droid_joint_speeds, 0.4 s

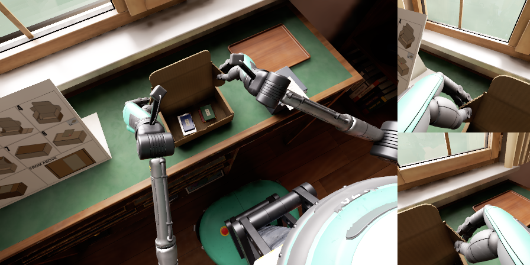R joints 16 18 -40 112 -17 -74 105, 515 -48 923, 48 46 -75, 70 -72 0, 0, tips 17 38 124, 25 54 126, 8 50 125, -10 41 57, -22 41 52. L joints 1 20 -12 118 -3 -61 83, 519 185 926, 48 -47 -74, -70 -71 -1, 0, tips 16 -40 124, 26 -54 127, 7 -52 124, -10 -41 57, -21 -41 52. Torso joints 326. Base. Camera 176 174 1476, 34 -12 -93, -45 -89 -5

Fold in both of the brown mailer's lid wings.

[0.01, -0.17, -0.09, -0.08, -0.22, -0.15, 0.11, 1.00, 0.000, 0.000, 0.000, -0.003, -0.002, -0.002, 0.001, 0.006, 0.005, 0.001, 0.004, -0.004, 0.000, 0.000, 0.000, 0.00, -0.18, -0.11, 0.02, -0.31, -0.14, 0.14, 1.00, -0.002, -0.002, -0.003, -0.002, 0.001, -0.001, 0.000, -0.006, 0.003, 0.001, -0.004, -0.001, 0.000, 0.000, 0.000, 0.000, 0.000, 0.000, 0.000]
